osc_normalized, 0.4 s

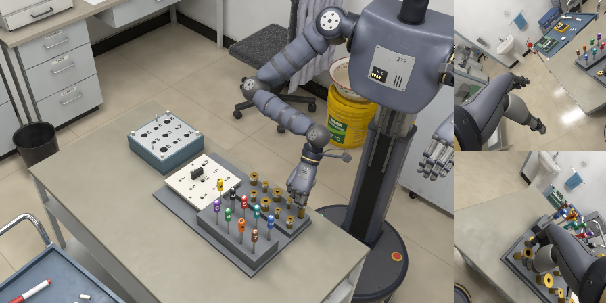R 455 -64 953, 0 0 -100, 99 13 0, 11, tips 15 28 124, 15 64 126, 6 44 66, -9 40 59, -21 39 54. L 458 255 1340, 0 0 -100, -98 19 0, 96, tips 15 12 123, 21 -106 124, 4 -106 125, -13 -107 122, -28 -104 102. Base. Camera 1413 362 2143, -58 -44 -69, -60 80 0

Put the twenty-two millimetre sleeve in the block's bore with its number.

[-0.004, -0.334, 0.356, 0.000, -0.004, -0.050, 1.00, 0.000, 0.000, 0.000, 0.002, -0.007, -0.004, 0.000, 0.000, -0.008, 0.000, 0.006, -0.002, -0.003, 0.009, -0.013, 0.000, 0.000, 0.000, 0.000, 0.000, 0.000, -1.00, 0.000, 0.000, 0.000, 0.000, 0.000, 0.000, 0.000, 0.000, 0.000, 0.000, 0.000, 0.000, 0.000, 0.000, 0.000, 0.000, 0.000, 0.000]
